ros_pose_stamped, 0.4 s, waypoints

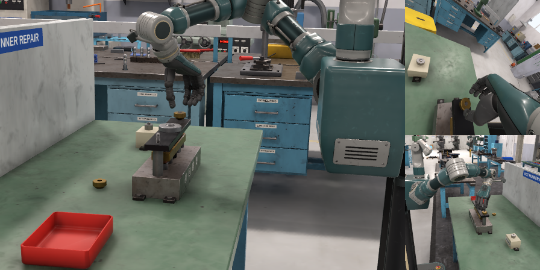R 462 -242 174, 0 1 -100, -55 -83 -1, 37, tips 15 21 125, 21 73 125, 4 73 126, -13 74 122, -28 76 109. Base. Camera 172 1201 450, 15 -96 -24, -99 -16 2
pose: {position: {x: 0.4624, y: -0.2425, z: 0.1739}, orientation: {x: -0.957, y: 0.289, z: 0.004, w: 0.004}}
gripper: {position: 0.0375}
thumb: {thumb_x: 0.0147, thumb_y: 0.0208, thumb_z: 0.1246}
index: {index_x: 0.0209, index_y: 0.0731, index_z: 0.1252}
middle: {middle_x: 0.0044, middle_y: 0.0734, middle_z: 0.1255}
ring: {ring_x: -0.0126, ring_y: 0.0736, ring_z: 0.1216}
little: {little_x: -0.0276, little_y: 0.0757, little_z: 0.1093}
base: {forward: 0.0000, left: 0.0000, turn_left: 0.000}

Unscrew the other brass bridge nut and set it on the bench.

pose: {position: {x: 0.4646, y: -0.2411, z: 0.1455}, orientation: {x: -0.957, y: 0.289, z: 0.004, w: 0.005}}
gripper: {position: 0.0220}
thumb: {thumb_x: 0.0147, thumb_y: 0.0278, thumb_z: 0.1246}
index: {index_x: 0.0209, index_y: 0.0639, index_z: 0.1252}
middle: {middle_x: 0.0044, middle_y: 0.0661, middle_z: 0.1255}
ring: {ring_x: -0.0126, ring_y: 0.0668, ring_z: 0.1216}
little: {little_x: -0.0276, little_y: 0.0679, little_z: 0.1093}
